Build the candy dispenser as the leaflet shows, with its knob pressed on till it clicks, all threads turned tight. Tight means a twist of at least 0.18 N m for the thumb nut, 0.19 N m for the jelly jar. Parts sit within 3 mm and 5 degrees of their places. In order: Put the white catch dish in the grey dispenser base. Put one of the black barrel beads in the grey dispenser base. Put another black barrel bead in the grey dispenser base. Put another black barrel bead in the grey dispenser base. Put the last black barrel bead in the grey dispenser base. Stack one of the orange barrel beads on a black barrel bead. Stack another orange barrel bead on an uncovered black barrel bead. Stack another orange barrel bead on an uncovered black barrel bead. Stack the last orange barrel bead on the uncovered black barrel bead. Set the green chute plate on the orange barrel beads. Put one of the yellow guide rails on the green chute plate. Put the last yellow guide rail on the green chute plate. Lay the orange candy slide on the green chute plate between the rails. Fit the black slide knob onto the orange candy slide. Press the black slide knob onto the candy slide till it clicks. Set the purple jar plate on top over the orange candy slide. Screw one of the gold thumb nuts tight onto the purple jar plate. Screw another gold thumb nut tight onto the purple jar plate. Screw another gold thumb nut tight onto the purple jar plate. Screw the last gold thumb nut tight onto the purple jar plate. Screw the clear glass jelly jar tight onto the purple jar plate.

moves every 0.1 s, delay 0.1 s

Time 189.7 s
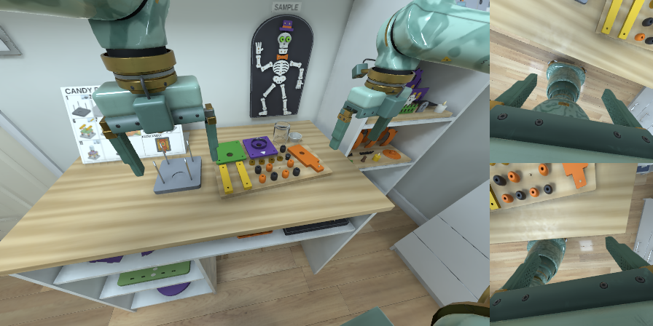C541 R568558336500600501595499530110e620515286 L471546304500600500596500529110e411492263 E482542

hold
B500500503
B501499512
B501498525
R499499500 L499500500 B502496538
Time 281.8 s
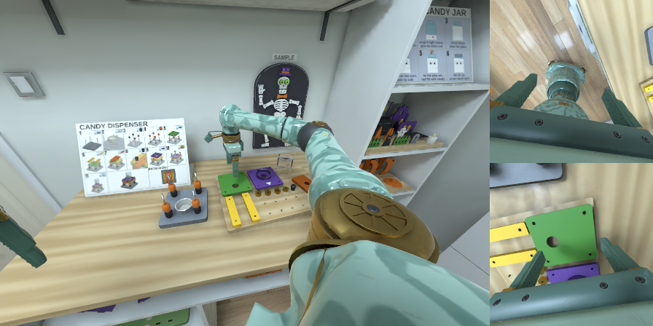C532 R488596395500600500470500595094e549544355 L429550265500600500552500585110e411495195 E440532

hold
hold
R499510502
R499521504499501500500e495502501
R499528504499502500500
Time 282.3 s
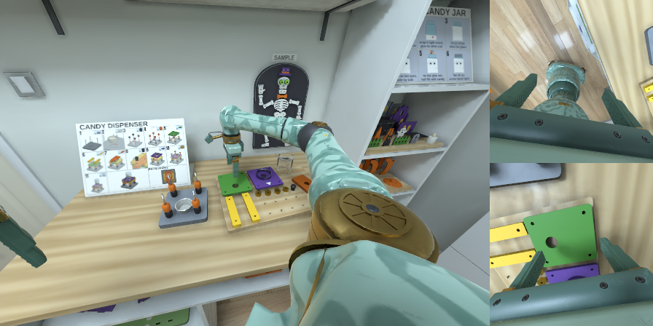C532 R488599396500600500470500596094e548545356 L429550265500600500552500585110e411495195 E440532

R500527504499502500500
R500524502
R500517501
R500509500
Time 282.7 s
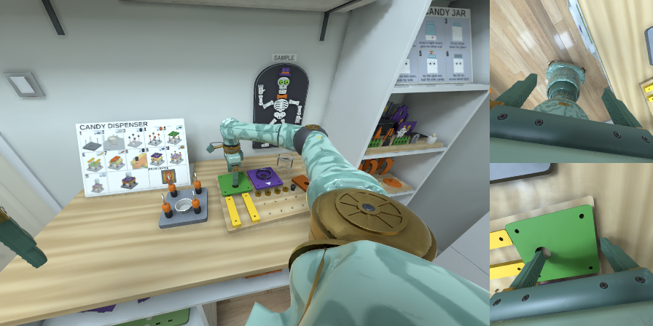C532 R488610397500600498472502596094e546547356 L429550265500600500552500585110e411496195 E440532

hold
hold
R500499499500500500482
hold
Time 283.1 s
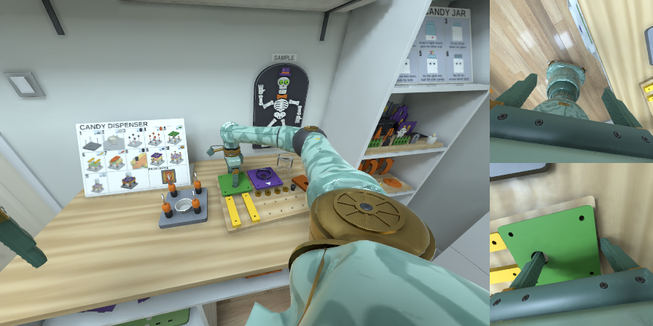C532 R488611397500600499472501596094e546548356 L429550265500600500552500585110e411496195 E440532

R501499500
hold
R501496500
R500484499
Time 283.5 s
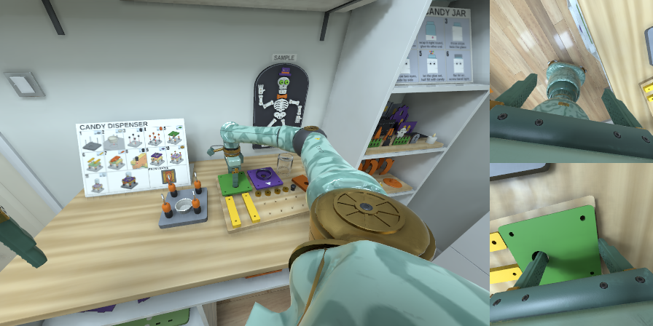C532 R488611397500600498472501596084e546548356 L429550265500600500552500585110e411495195 E440532

R500470499
R500457499
R498451499
R488452494500501500500
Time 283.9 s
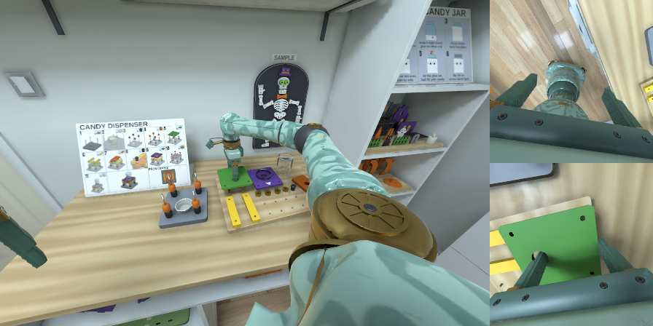C532 R488598397500600499472501596084e547544356 L429550265500600500552500585110e411496195 E440532

R477460487
R465475479500502499500
R458489475500503499500
R454497473e469493501
